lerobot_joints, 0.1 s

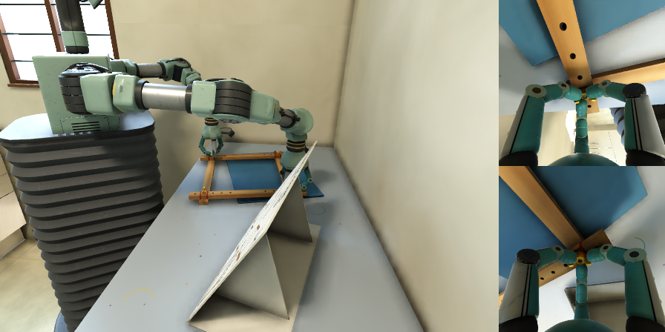R joints 90 34 -115 62 -101 82 -92, 612 -318 39, 0 -1 -100, 6 -100 1, 16, tips 0 -17 131, 16 8 132, -12 6 133. L joints 92 26 -115 105 -117 79 -39, 459 111 29, -1 1 -100, -11 -99 -1, 10, tips 0 15 131, 8 -5 130, -12 -8 132. Torso joints 380. Base. Camera 131 -1026 500, 38 83 -41, 91 -40 1
{"right_j1.pos": 90.3, "right_j2.pos": 34.3, "right_j3.pos": -114.5, "right_j4.pos": 61.5, "right_j5.pos": -101.4, "right_j6.pos": 81.6, "right_j7.pos": -91.8, "right_grip.pos": 11, "right_thumb_x.pos": 0.0, "right_thumb_y.pos": -16.8, "right_thumb_z.pos": 131.1, "right_index_x.pos": 16.2, "right_index_y.pos": 7.6, "right_index_z.pos": 132.1, "right_middle_x.pos": -11.8, "right_middle_y.pos": 6.5, "right_middle_z.pos": 132.7, "left_j1.pos": 92.0, "left_j2.pos": 25.8, "left_j3.pos": -115.3, "left_j4.pos": 104.9, "left_j5.pos": -116.9, "left_j6.pos": 78.9, "left_j7.pos": -38.8, "left_grip.pos": 7, "left_thumb_x.pos": 0.0, "left_thumb_y.pos": 15.2, "left_thumb_z.pos": 130.8, "left_index_x.pos": 7.7, "left_index_y.pos": -4.8, "left_index_z.pos": 130.1, "left_middle_x.pos": -12.2, "left_middle_y.pos": -7.6, "left_middle_z.pos": 131.8, "t1.pos": 379.7, "forward.pos": 0.0, "left.pos": 0.0, "turn_left.pos": 0.0}

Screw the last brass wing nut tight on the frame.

{"right_j1.pos": 89.4, "right_j2.pos": 34.6, "right_j3.pos": -112.5, "right_j4.pos": 61.5, "right_j5.pos": -103.0, "right_j6.pos": 82.9, "right_j7.pos": -53.2, "right_grip.pos": 1, "right_thumb_x.pos": 0.0, "right_thumb_y.pos": -14.1, "right_thumb_z.pos": 129.4, "right_index_x.pos": 7.0, "right_index_y.pos": 6.2, "right_index_z.pos": 127.4, "right_middle_x.pos": -2.2, "right_middle_y.pos": 1.6, "right_middle_z.pos": 126.0, "left_j1.pos": 91.9, "left_j2.pos": 25.8, "left_j3.pos": -115.3, "left_j4.pos": 104.8, "left_j5.pos": -116.9, "left_j6.pos": 78.9, "left_j7.pos": -38.6, "left_grip.pos": 0, "left_thumb_x.pos": 0.0, "left_thumb_y.pos": 8.2, "left_thumb_z.pos": 126.7, "left_index_x.pos": -1.1, "left_index_y.pos": -8.5, "left_index_z.pos": 125.3, "left_middle_x.pos": -1.2, "left_middle_y.pos": 6.5, "left_middle_z.pos": 118.8, "t1.pos": 379.7, "forward.pos": -0.1, "left.pos": 0.0, "turn_left.pos": 0.0}
